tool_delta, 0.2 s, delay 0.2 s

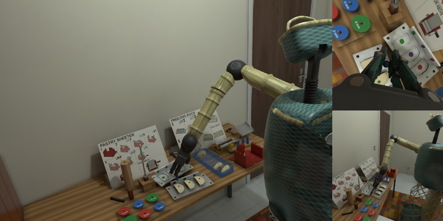R -54 923 1259, -45 88 12, 24 0 97, 16. Base. Camera 1046, -4 39 92, 99 11 0

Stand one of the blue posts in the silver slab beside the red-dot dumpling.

R530466532500500500484 B500500500
